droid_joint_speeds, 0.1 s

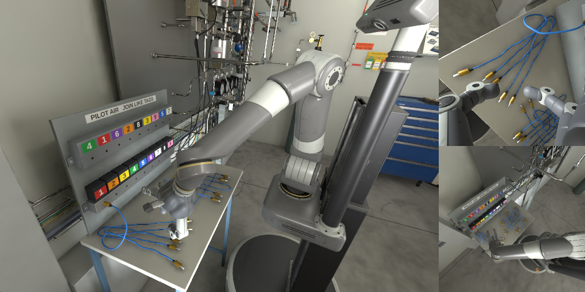R joints -82 16 -27 113 -33 49 83, 418 394 848, 40 -3 -92, 82 -43 37, 39, tips 0 -32 158, 30 124 157, 0 30 160, -30 125 157. Torso joints 562. Camera 97 750 1353, 36 -82 -45, -90 -43 6

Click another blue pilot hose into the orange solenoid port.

[0.35, 0.44, 0.13, -0.57, 0.58, 0.81, -0.25, 0.74, 0.000, 0.000, 0.000, 0.000, 0.000, 0.000, 0.000, 0.000, 0.000, 0.000, 0.000, 0.000, 0.000]
